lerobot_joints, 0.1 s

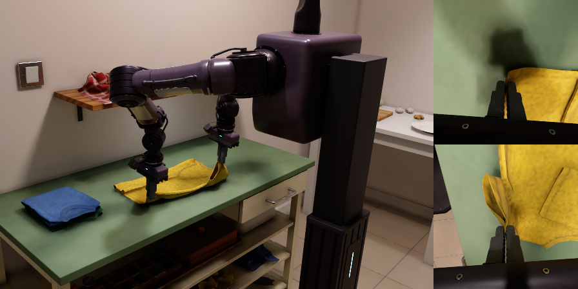R joints 88 32 -114 104 -64 -13 71, 438 -119 888, 9 0 -100, 100 -1 9, 2. L joints 80 37 -115 89 -56 -12 51, 485 187 825, 9 0 -100, 100 -1 9, 3. Torso joints 806. Base. Camera -581 1054 1492, 63 -70 -33, -74 -68 4
{"right_j1.pos": 88.0, "right_j2.pos": 31.9, "right_j3.pos": -114.1, "right_j4.pos": 104.1, "right_j5.pos": -64.1, "right_j6.pos": -12.7, "right_j7.pos": 71.0, "right_grip.pos": 2, "left_j1.pos": 80.4, "left_j2.pos": 36.6, "left_j3.pos": -115.0, "left_j4.pos": 89.3, "left_j5.pos": -55.7, "left_j6.pos": -11.6, "left_j7.pos": 51.5, "left_grip.pos": 3, "t1.pos": 806.5, "forward.pos": 0.0, "left.pos": 0.0, "turn_left.pos": 0.0}

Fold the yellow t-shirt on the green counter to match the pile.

{"right_j1.pos": 88.8, "right_j2.pos": 30.7, "right_j3.pos": -113.1, "right_j4.pos": 100.0, "right_j5.pos": -65.3, "right_j6.pos": -9.2, "right_j7.pos": 68.7, "right_grip.pos": 2, "left_j1.pos": 80.6, "left_j2.pos": 35.9, "left_j3.pos": -114.7, "left_j4.pos": 87.6, "left_j5.pos": -56.6, "left_j6.pos": -9.7, "left_j7.pos": 50.9, "left_grip.pos": 3, "t1.pos": 806.5, "forward.pos": 0.1, "left.pos": 0.0, "turn_left.pos": 0.0}
